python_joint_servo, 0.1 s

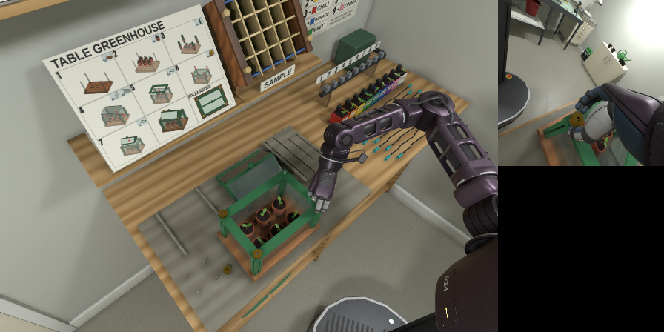R joints 103 66 -107 110 123 -61 -57, 417 -186 178, 0 0 -100, 0 100 0, 31, tips 12 17 104, 20 61 105, 6 61 105, -8 35 50, -18 33 46. Torso joints 700. Base. Camera 470 301 926, 20 -57 -80, -94 -35 2
arm.servo_j([1.790, 1.159, -1.862, 1.912, 2.155, -1.056, -1.001])
arm.gripper.move(0.031)
arm.move_thumb(0.012, 0.017, 0.104)
arm.move_index(0.020, 0.061, 0.105)
arm.move_middle(0.006, 0.061, 0.105)
arm.move_ring(-0.008, 0.035, 0.050)
arm.move_little(-0.018, 0.033, 0.046)
torso.move(0.700)
base.move(0.000, 0.000, 0.000)

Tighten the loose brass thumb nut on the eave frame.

arm.move_ring(-0.009, 0.033, 0.051)
arm.move_little(-0.016, 0.030, 0.049)
